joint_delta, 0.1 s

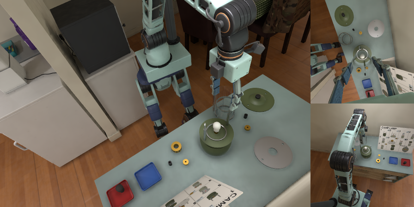R joints -5 21 5 79 -2 79 -90, 541 73 1182, 1 0 -100, 99 16 1, 72. Torso joints 394. Base. Camera 878 -192 1706, -63 7 -77, 34 92 -20

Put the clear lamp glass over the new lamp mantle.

R514498495529498474483491 B500500500
